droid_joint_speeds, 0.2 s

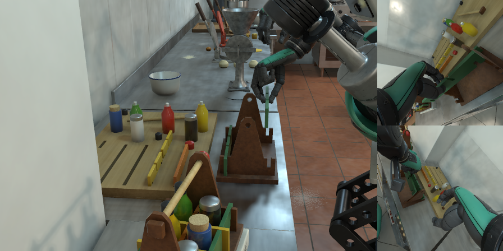R joints 99 64 -46 121 -73 87 -167, 385 -149 311, 5 5 -100, 63 77 7, 40, tips 15 19 124, 24 74 125, 6 75 125, -10 40 67, -21 39 60. L joints 144 25 -103 131 95 -105 101, 348 89 197, -2 40 -92, -97 -22 -7, 3, tips 15 -37 124, 24 -55 126, 6 -55 125, -10 -43 56, -22 -42 50. Torso joints 230. Base. Camera 109 1164 549, 37 -85 -36, -92 -39 -3

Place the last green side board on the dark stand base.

[0.03, -0.02, 0.01, -0.02, 0.01, 0.02, 0.01, 0.58, 0.000, 0.000, 0.000, 0.000, 0.000, 0.000, 0.000, 0.000, 0.000, 0.000, 0.000, 0.000, 0.000, 0.000, 0.000, -0.10, -0.35, -0.39, 0.16, -0.19, 0.35, 0.52, 1.00, 0.000, 0.000, 0.000, 0.000, 0.000, 0.000, 0.000, 0.000, 0.000, 0.000, 0.000, 0.000, 0.000, 0.000, 0.000, -0.008, 0.000, 0.000, 0.00]
